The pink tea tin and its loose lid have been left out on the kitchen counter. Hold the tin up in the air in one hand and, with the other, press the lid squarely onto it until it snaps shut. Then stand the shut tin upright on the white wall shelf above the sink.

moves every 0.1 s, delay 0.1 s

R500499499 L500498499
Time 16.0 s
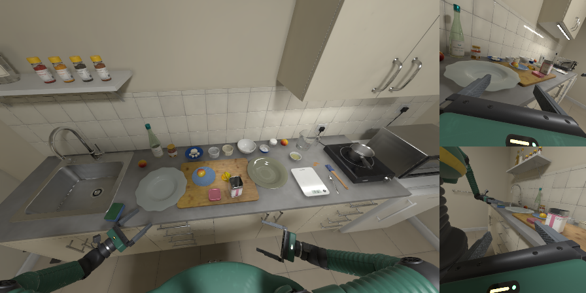C544 R548698309407507535530466589110e626620262 L402698330560511580580498440110e374618249 E495543

E509496
E529488
E548480
E551478
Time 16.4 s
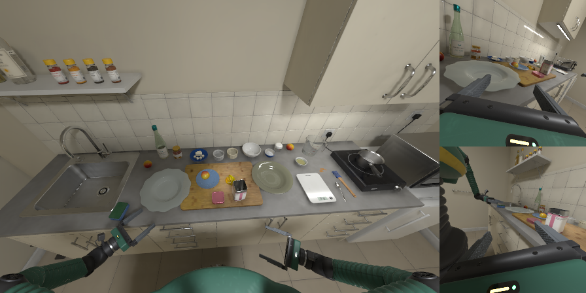C543 R551698307408507539534466588110e627620257 L406698334563511577578498437110e375618254 E498542

E536485
hold
hold
hold
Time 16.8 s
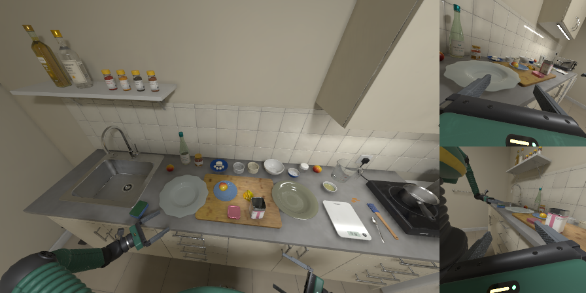C539 R563699296416507554549466580110e629621233 L426700348576511565565498424110e381620276 E508538

hold
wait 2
B500499502
B499496511
B499489526
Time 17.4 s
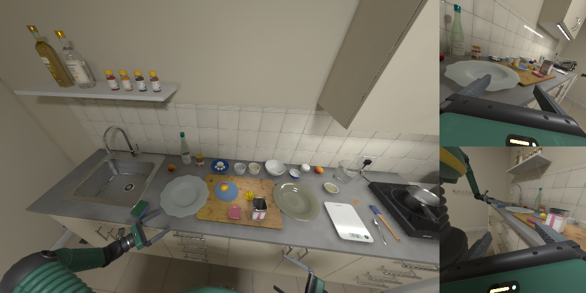C539 R564699296417507555549466580110e629621232 L426700348576511564565498424110e381620276 E508538

B499482541
B498476554
L505497498 B498473562
B498473564
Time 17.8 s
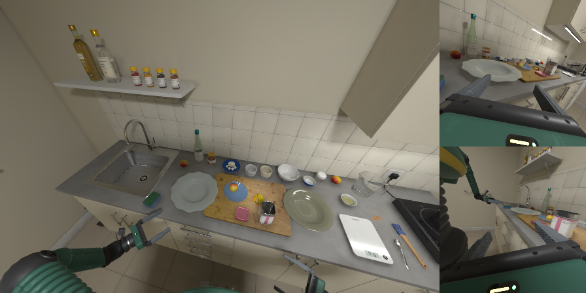C539 R565699296417507555549466580110e629621229 L427700348576511564565497424110e383619279 E508538

B498475561
B498478554
R498498500 B499483541
B499490525
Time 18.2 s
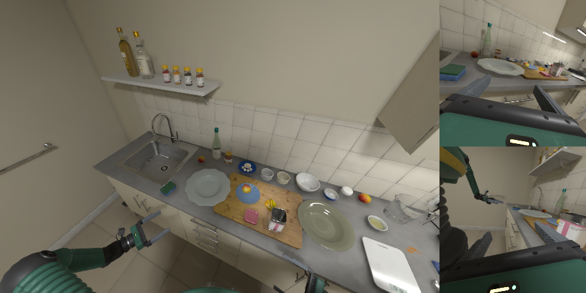C539 R563699296417507555550466580110e627621231 L426700349576511564565498424110e380620279 E508538

hold
hold
hold
hold
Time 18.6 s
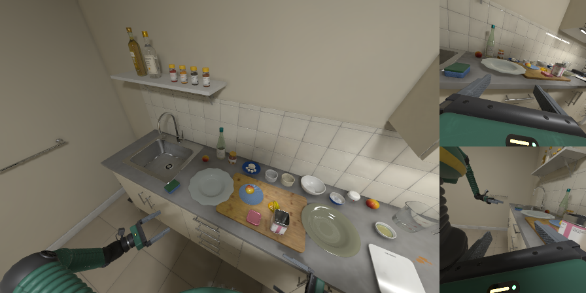C539 R563699296417507555549466580110e628621233 L425700349576511564565498424110e380620276 E508538

hold
hold
R502498500 L506496500500502501500
R504497502499500500500 L512493501500504503500
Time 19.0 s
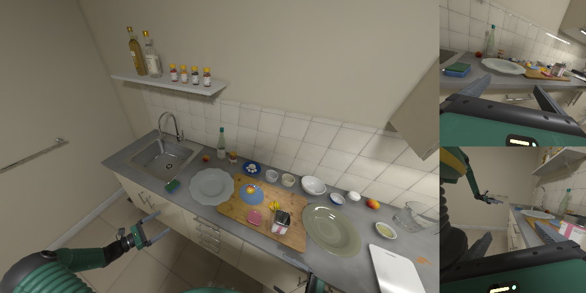C539 R564699296417507555550466580110e629621232 L426700348576511564565498424110e381620276 E508538

R506495504 L523488503500506505500
R508493507498499500500 L533483505500509507500
R512490510497499499500 L541479506499512508500
R516488512496498499500 L545477507499514509500
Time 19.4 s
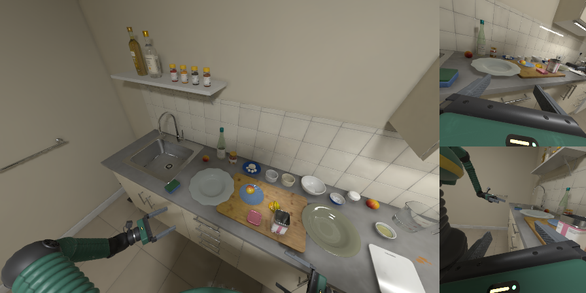C539 R566698298416508554549467581110e629619234 L435696350580516557558502419110e384613281 E508538

R518487514496498500500 L547477507499514510500
R519487516495498500500 L547478507499514510500
R520487517495499499500 L548480506499514510500
R520487517495499499500 L548483506500514510500
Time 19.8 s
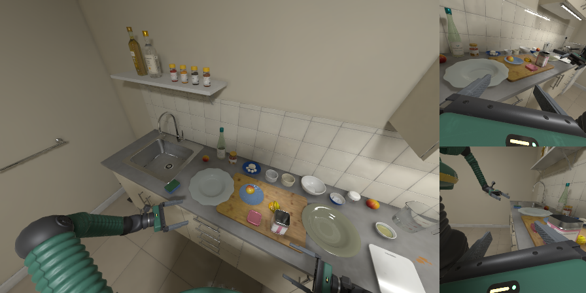C539 R574692305415513550546473585110e627612240 L457686354587531538537508407110e394598290 E508538

R520489518495498500500 L548486506500514511500
R521492519494498499500 L548488506499515511500
R520494521494498499500 L550491506499515510500
R520496521494498499500 L550494506499514510500
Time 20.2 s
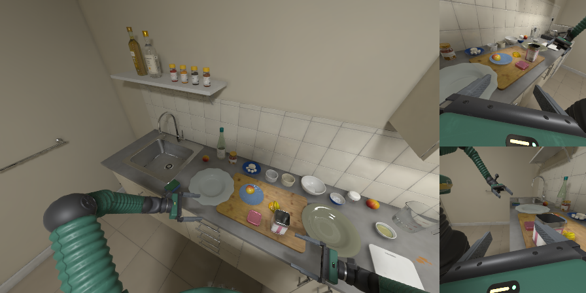C539 R583688313414519546543480588110e625607247 L478681357588545518515511402110e409587299 E508538

R519499521494498499500 L549498506499514511500
R518502521494498499500 L549500506500514511500
R517505522494498500500 L549504505500514510500
R516508522495499500500 L548507504499514510500
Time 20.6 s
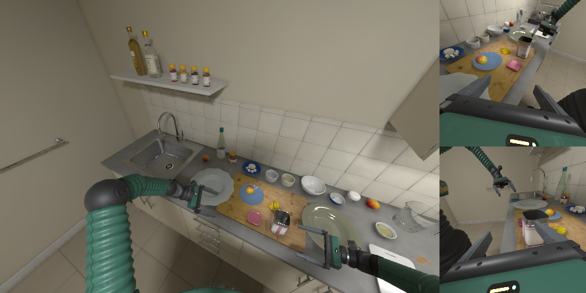C539 R591689323412524541539488591110e623609256 L499681360581558499492510401110e427583308 E508538

R514511522495499499500 L547511504499513510500
R513513521495499499500 L546513504500513509500
R511514519495499499500 L545516504500512509500
R509513516496499499500 L544517504500512509500
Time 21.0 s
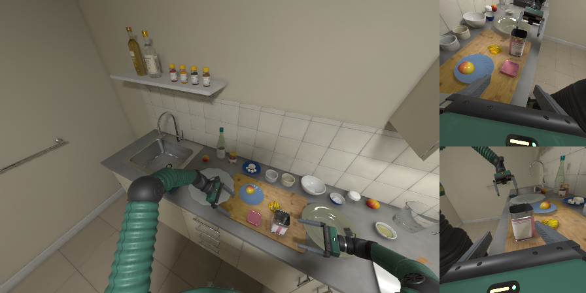C539 R597695332411528537537495593110e621619264 L519686362571569483471506404110e447589315 E508538

R506511513497499499500 L540517503500511508500
R504508509497499499500 L535515502500509507500
R502504506 L525510502501507505500
R500501503 L514506501501504503500
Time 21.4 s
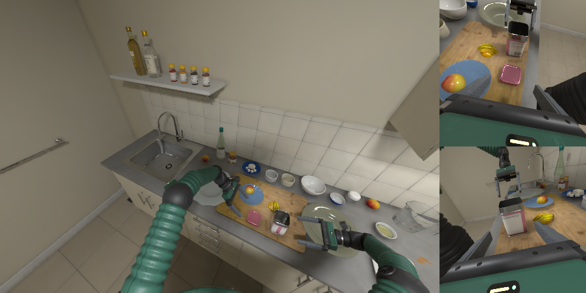C539 R600699337411530533535499594110e617629270 L534693363560575472457501410110e466603319 E508538

R499499500 L505502499
L500499499500500500500
R498498499
hold
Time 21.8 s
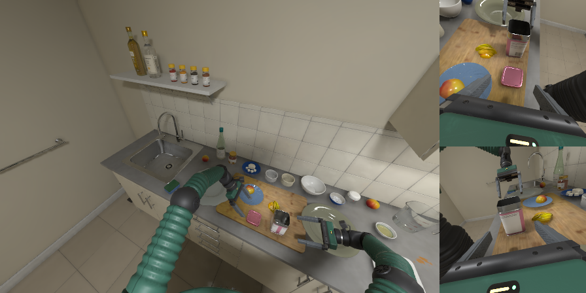C539 R600700338411530533535500594110e616631271 L539695364556577470454500411110e471608319 E508538

hold
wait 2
R498498498 L498498498
R497497498 L497497497
R497496498 L497496497
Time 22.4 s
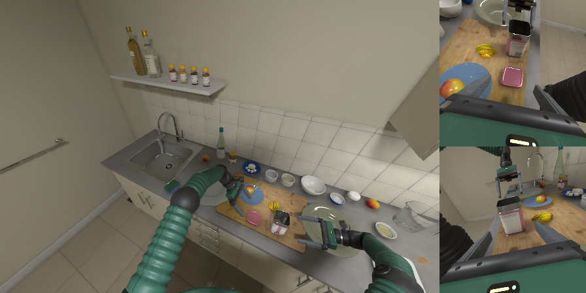C539 R601700338411530533535500594110e616631271 L539695364556577470454500411110e471608319 E508538

hold
hold
hold
R493500501 L501503497
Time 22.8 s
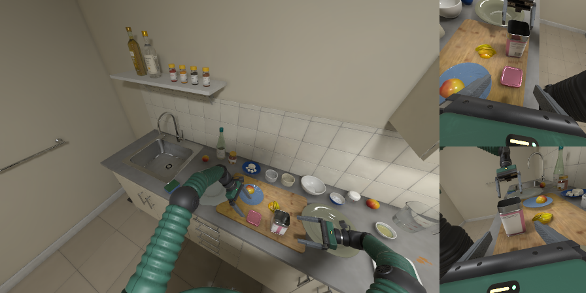C539 R600700338411530534535500594110e617630271 L538694364556577471454500411110e471607319 E508538

R486502503499499500496 L504508496500500500497
R477504507 L509515493
R469507511500499499497 L514521491501499500497
R464509513500499499500 L517525490
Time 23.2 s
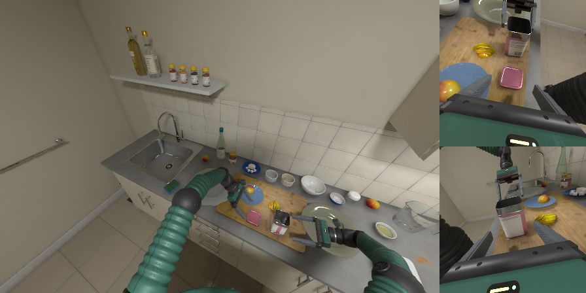C539 R593702341410531532534500594103e616629273 L542700362556577470454500411104e472609319 E508538

R463509514500499500495 L517526490
R466508512500499500500 L514522490500499500500
R471507509 L511516492500499500496
R478505506 L508511494
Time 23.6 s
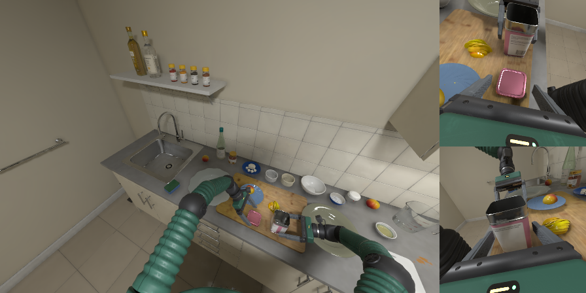C539 R579706346410531531532500595098e613628277 L549710358556577471455500411100e476616319 E508538

R485503503 L505507495
R492500501 L502502497
R496499500500500500497 L500500498
R498498499
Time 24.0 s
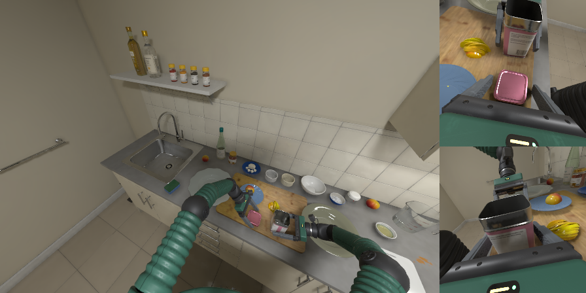C539 R574708348410531531532500595097e611628279 L551713357556578471455500411100e478619319 E508538

hold
hold
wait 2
R499498499500500500460 L499498499500500500460
R499498499500500500460 L499498499500500500460
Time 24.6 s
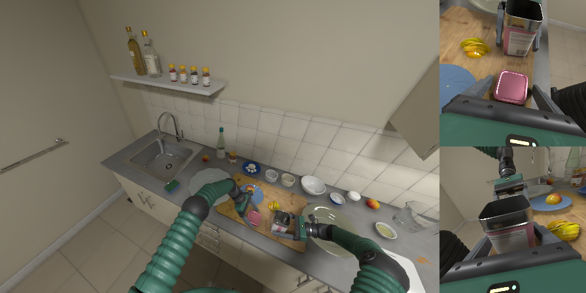C539 R574708348410531531532501595095e611628279 L551713357556578471455500411100e478619319 E508538

R499499499500500499460 L499499498500500500460
R499499499500500499460 L499498498501500499460
R499498499500500500490 L499498498500500499490
R499498499500500500490 L499499499500500500490
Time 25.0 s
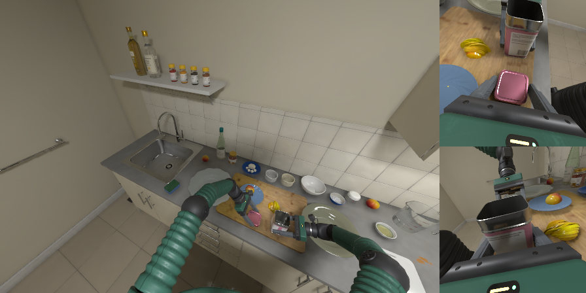C539 R574708348410531531532501595074e611628279 L551713357557577472455500411081e478619319 E508538

R499497499500500500490 L499496499500500500490
R499495499 L499490499
R499490499 L499478499
R498485499 L498465498
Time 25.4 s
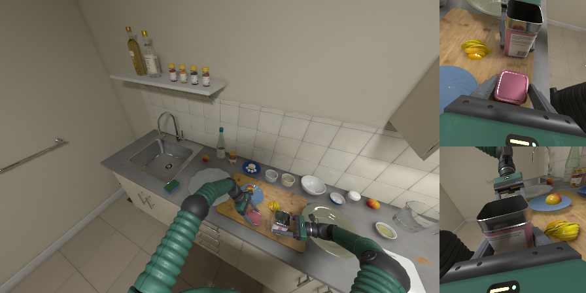C539 R574707348410531531532501595074e611628279 L551711357557577472455500411081e478618318 E508538

R499479499 L497456498500498500500
R499473498 L495451498500494499500
R498469500501501500500 L493455498499490499500
R494468504501503500500 L490465499498486498500
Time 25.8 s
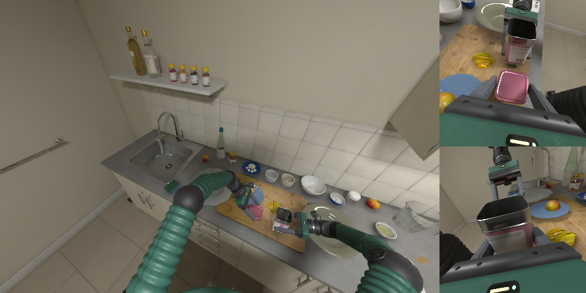C539 R574700348410531531533501595074e612621278 L550696357558577475459501409081e475602316 E508538

R489472511501506500500 L489472499498483498500
R485479517500508500500 L488475499499482498500
R483486519500510500500 L488476500499482499500
R482490520500511500500 L488476500498482499500
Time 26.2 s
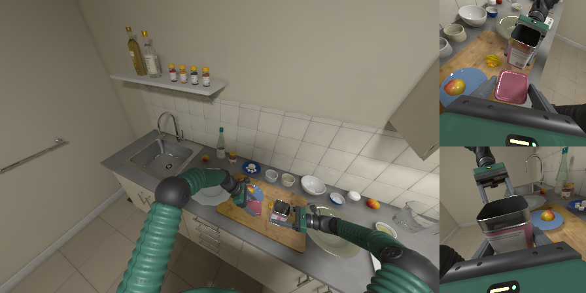C539 R570690353413531538540500592074e612610276 L547683357565575488482500402081e467586312 E508538

R482491519501512500500 L488476500498483499500
R482491519501512500500 L488476499499483498500
R482491519500512500500 L488476500499482498500
R482492520500512500500 L488476500499482499500
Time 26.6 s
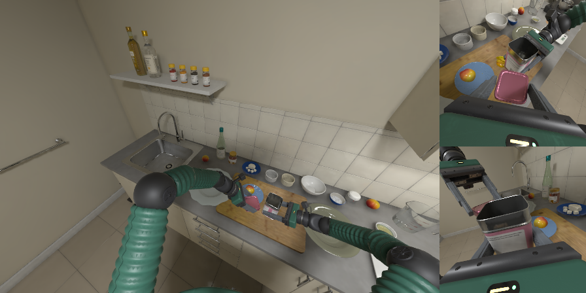C539 R562686363421531554556500583074e612605275 L542672358567574506512497401081e462573304 E508538

R482492520500512500500 L487476500499482499500
R483492519500511500500 L487476499499482499500
R483492518501511499500 L488476499499483499500
R484492517501510499500 L488476500499483498500
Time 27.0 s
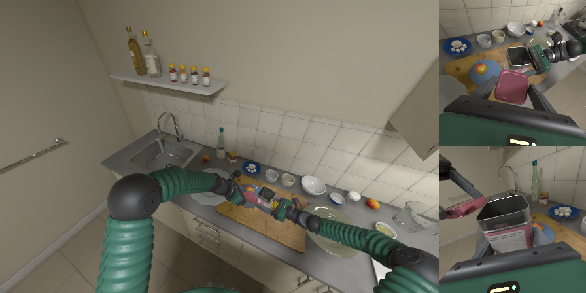C539 R555683371431531566569500572074e613604274 L537663358565573523538495408081e458563294 E508538

R486493514500509500500 L492478503499483498500
R489494512500507500500 L498482506499484499500
R492495508500505500500e506516496 L505488508499489499500
R495496505500504500500e505513496 L509494508500495500500
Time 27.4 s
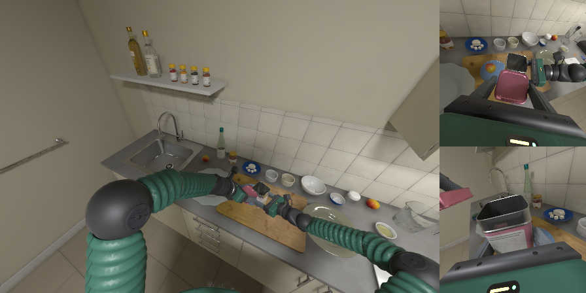C539 R550682378440531573577500563074e615608273 L535655360559572536558493419081e459557286 E508538

R497497502 L508499506
L504499502
R497497499
L498498498500499499500
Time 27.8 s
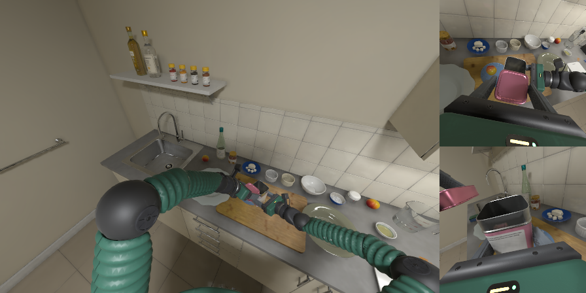C539 R549681379442531575579500561074e616612272 L538654363558572538560493420081e462557285 E508538

hold
hold
hold
hold
L505500504
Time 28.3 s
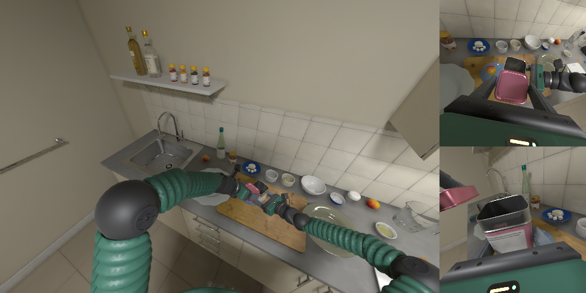C539 R549681379442531575579500561074e616612272 L538654363558572538561492421081e462557285 E508538

L512501510500501499500
L520501515
L524500519
L524500518
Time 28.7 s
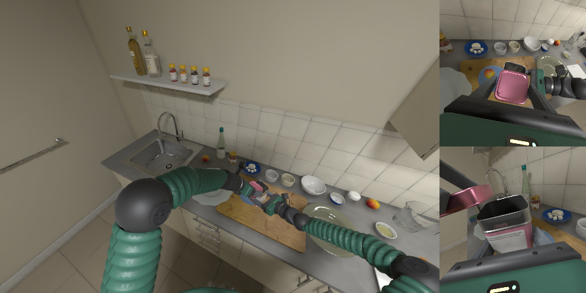C539 R549681379442531575579500561074e616612272 L545655368559572537560492420081e466560289 E508538

L520501514
L512502509
L505503504
L501503501
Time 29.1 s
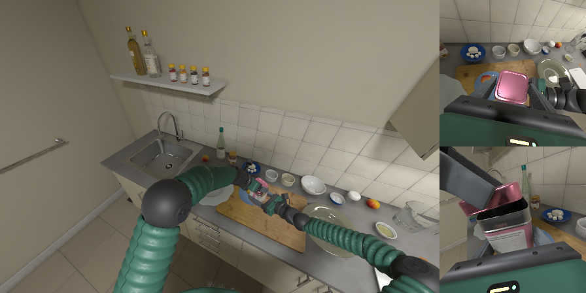C539 R549681379442531575579500561074e616611272 L552656373559572537560492420081e473565293 E508538

L500501500
L501500499
L503499498
L503499498500500502500
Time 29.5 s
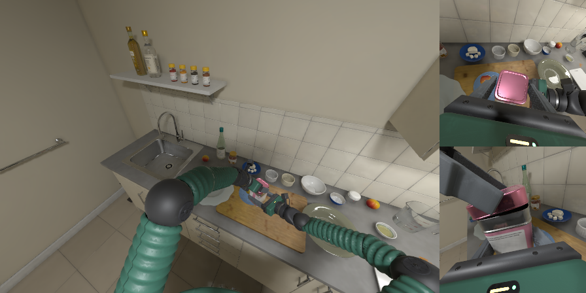C539 R549681379442531575579500561074e616611272 L553658374559571537560492420081e474567294 E508538

L501500498500500503500
L500501497501500505500
L499501498501500506500
L498500499501500506500
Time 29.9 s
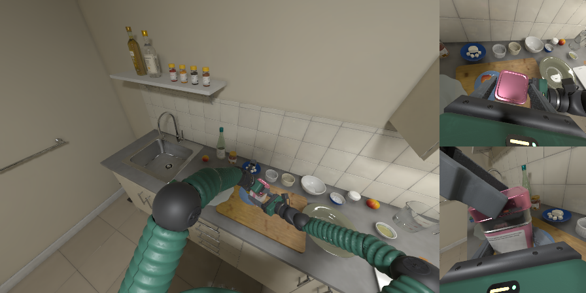C539 R549681379442531575579500561074e616612272 L554659374555574538560496420081e479567292 E508538

L497500499501500504500
hold
hold
hold
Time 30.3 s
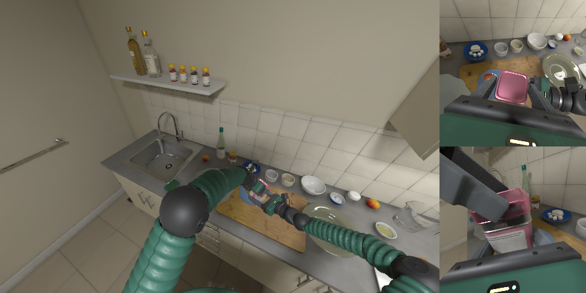C539 R549681379442531575579500561073e616612272 L554659374551577538561499420081e482567290 E508538

hold
hold
L499514498
L499527498
L499521499
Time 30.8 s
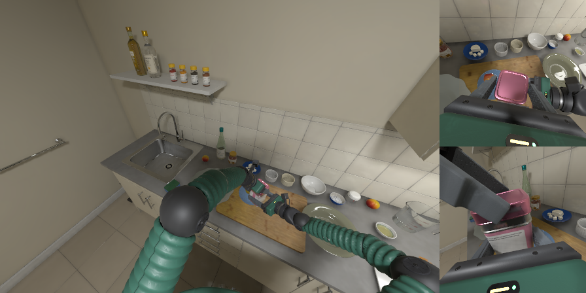C539 R549681379442531575579500561073e616612272 L554662374551577538561499420081e483568291 E508538

hold
hold
hold
hold
